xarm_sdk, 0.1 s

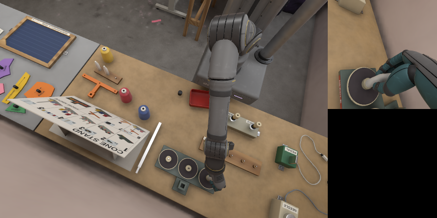R 552 115 78, -2 -1 -100, 75 66 -2, 11, tips 10 27 104, 17 51 105, 3 50 105. Base. Camera 620 -101 761, -35 -10 -93, -40 91 5
arm.set_servo_cartesian([552.3, 114.6, 78.4, -178.6, -0.2, 131.5])
arm.set_gripper_position(113)
arm.move_thumb(10.0, 27.1, 104.1)
arm.move_index(17.5, 51.1, 105.1)
arm.move_middle(3.3, 49.7, 104.6)
base.move(0.0, 0.0, 0.0)

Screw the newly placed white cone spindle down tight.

arm.set_servo_cartesian([552.8, 114.3, 79.2, -179.7, 0.3, 105.0])
arm.set_gripper_position(0)
arm.move_thumb(13.6, 38.6, 101.5)
arm.move_index(17.6, 45.2, 103.6)
arm.move_middle(3.5, 47.6, 103.8)
